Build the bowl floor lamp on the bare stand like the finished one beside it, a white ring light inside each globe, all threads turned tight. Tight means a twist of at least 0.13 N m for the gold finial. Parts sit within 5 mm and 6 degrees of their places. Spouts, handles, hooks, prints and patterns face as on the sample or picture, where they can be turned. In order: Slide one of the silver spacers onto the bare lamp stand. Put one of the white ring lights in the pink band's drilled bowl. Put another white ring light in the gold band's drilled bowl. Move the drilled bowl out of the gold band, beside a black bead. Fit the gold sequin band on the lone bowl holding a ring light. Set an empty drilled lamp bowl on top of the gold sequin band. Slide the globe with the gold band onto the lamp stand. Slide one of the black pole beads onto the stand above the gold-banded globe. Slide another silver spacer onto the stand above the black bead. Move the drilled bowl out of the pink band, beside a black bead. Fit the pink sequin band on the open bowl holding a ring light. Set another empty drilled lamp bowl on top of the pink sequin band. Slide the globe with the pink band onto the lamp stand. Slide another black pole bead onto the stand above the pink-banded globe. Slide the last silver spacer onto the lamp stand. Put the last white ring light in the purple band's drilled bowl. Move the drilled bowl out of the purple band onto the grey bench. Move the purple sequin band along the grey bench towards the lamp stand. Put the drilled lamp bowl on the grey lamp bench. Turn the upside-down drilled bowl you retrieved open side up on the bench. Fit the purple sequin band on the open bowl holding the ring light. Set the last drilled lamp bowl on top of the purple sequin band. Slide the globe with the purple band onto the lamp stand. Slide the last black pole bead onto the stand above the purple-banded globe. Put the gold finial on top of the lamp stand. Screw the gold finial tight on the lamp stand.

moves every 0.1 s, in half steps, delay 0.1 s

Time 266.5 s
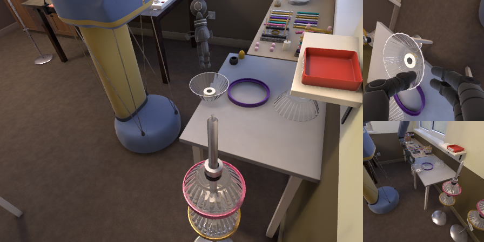C546 R512663504507587451493549587030t500473676i515526678m485525678e498505477

R567490494518502503500
R586498488527504503500e459506427
R597504483531504502500e451536405
R601506478534504502500e447564395
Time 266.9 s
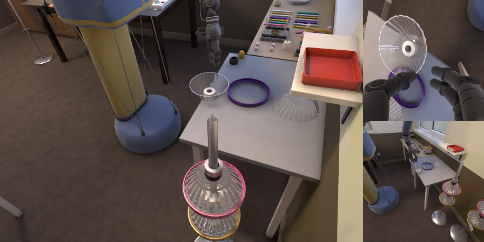C546 R527661503503593464494537593030t500473676i515526678m485525678e491504466

R598508475535506501500e453566411
R592510477533504501500e469548444
R582514484527502500500
R566520490520502498500
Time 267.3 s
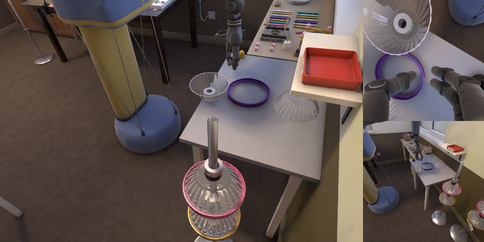C546 R547663499500599487497513599030t500473676i515526678m485525678e483514450

R550526490514504498500
R532526493510502499500
R517520498506500498500
R507510502503500497500
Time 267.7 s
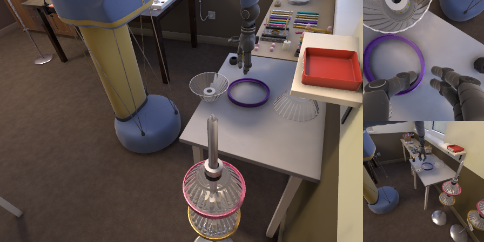C546 R559668497499600499499501600030t500473676i515526678m485525678e483522448

hold
hold
hold
hold
